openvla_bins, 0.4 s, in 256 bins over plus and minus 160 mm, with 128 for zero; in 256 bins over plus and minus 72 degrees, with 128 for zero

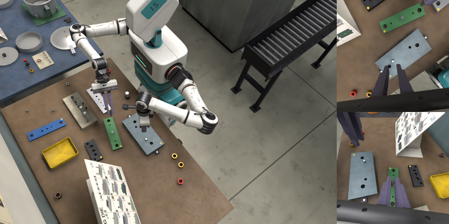R -311 0 1467, 15 94 31, -95 22 -22, 11. L -128 81 1425, -7 52 85, -12 -85 51, 23. Base. Camera 1453, 7 -51 -86

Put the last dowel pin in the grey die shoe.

196 151 155 130 119 111 0 128 128 128 128 128 128 45 128 128 128
